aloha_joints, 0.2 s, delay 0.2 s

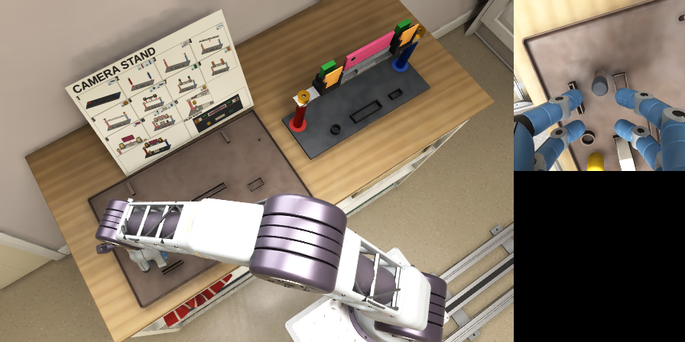R joints -43 32 100 1 48 58, 687 389 104, 0 1 -100, 97 -25 0, 31, tips 18 -24 147, 18 24 146, -18 24 146, -18 -24 147. Torso joints 420. Camera 418 272 1097, 29 -19 -94, -54 -84 0
[-0.757, 0.559, 1.747, 0.010, 0.832, 1.004, 0.25, 0.018, -0.024, 0.147, 0.018, 0.024, 0.146, -0.018, 0.024, 0.146, -0.018, -0.024, 0.147, 0.420]

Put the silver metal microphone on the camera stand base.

[-0.756, 0.613, 1.771, 0.010, 0.752, 1.003, 0.25, 0.018, -0.023, 0.147, 0.018, 0.023, 0.146, -0.018, 0.023, 0.146, -0.018, -0.024, 0.147, 0.420]
